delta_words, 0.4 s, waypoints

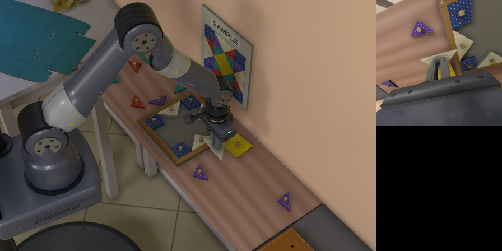R 69 1432 1169, 1 100 0, -54 1 84, 9. Base. Camera 1496, -1 76 65, 100 1 0

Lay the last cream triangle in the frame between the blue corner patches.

R left 115 down 5 away 52 ccw 2 close 9
